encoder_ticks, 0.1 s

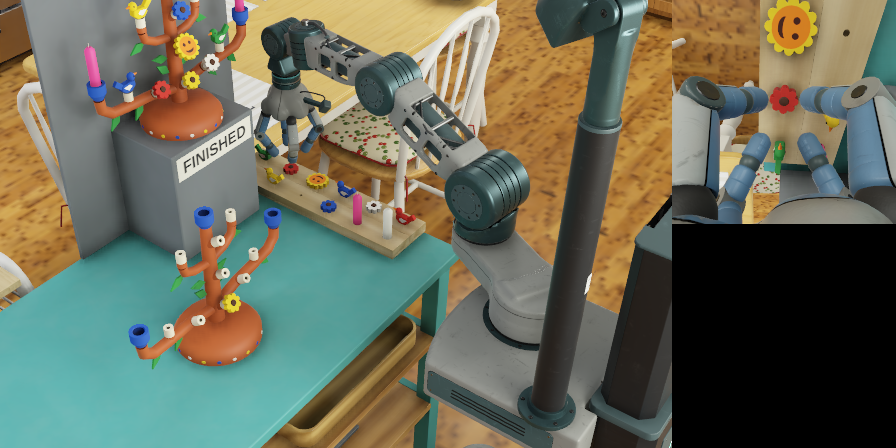R joints 29 -20 57 43 0 80 -58, 728 -158 924, 0 0 -100, 66 75 0, 46, tips 0 -33 157, 33 0 158, 0 33 158, -32 0 157. Torso joints 574. Base. Camera -417 1143 2072, 49 -62 -62, -79 -61 -1
2373,1818,2696,2535,2053,2961,1391,46,0,-33,157,33,0,158,0,33,158,-32,0,157,574,0,0,2048

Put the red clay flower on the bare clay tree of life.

2383,1806,2703,2562,2051,2928,1395,46,0,-33,157,33,0,158,0,33,158,-32,0,157,574,0,0,2048
